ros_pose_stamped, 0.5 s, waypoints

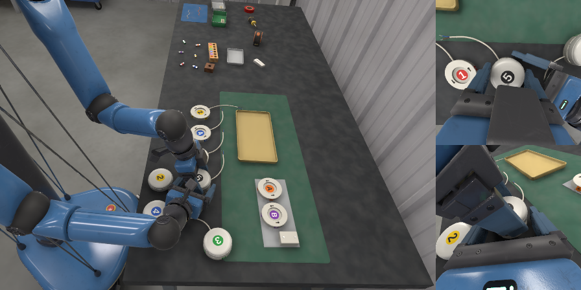R 547 -5 24, 18 89 -41, 98 -20 0, 87. L 554 2 44, 34 0 -94, -1 -100 0, 74. Camera 616 -447 729, -3 65 -76, 99 14 8
right_pose: {position: {x: 0.5472, y: -0.0049, z: 0.0238}, orientation: {x: -0.651, y: -0.530, z: -0.421, w: 0.345}}
right_gripper: {position: 0.0871}
left_pose: {position: {x: 0.5541, y: 0.0025, z: 0.0444}, orientation: {x: 0.985, y: -0.004, z: 0.175, w: 0.000}}
left_gripper: {position: 0.0735}

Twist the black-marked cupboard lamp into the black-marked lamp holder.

right_pose: {position: {x: 0.5479, y: -0.0006, z: 0.0171}, orientation: {x: -0.651, y: -0.529, z: -0.422, w: 0.344}}
right_gripper: {position: 0.0731}
left_pose: {position: {x: 0.5539, y: 0.0027, z: 0.0381}, orientation: {x: 0.984, y: -0.004, z: 0.176, w: 0.001}}
left_gripper: {position: 0.0637}
